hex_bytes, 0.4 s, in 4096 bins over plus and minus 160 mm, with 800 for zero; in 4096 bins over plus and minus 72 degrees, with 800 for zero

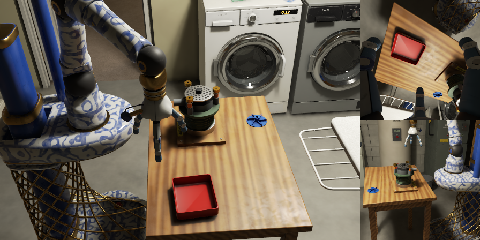R -92 733 879, 0 100 0, -1 0 100, 142, tips 0 -81 147, 71 41 147, -71 41 147. Base. Camera 1784, -3 61 79, 100 4 0

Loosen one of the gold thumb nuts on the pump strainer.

748A6F84B8037FFB6A2DC8008B380474F7A28068B17A2806800800800
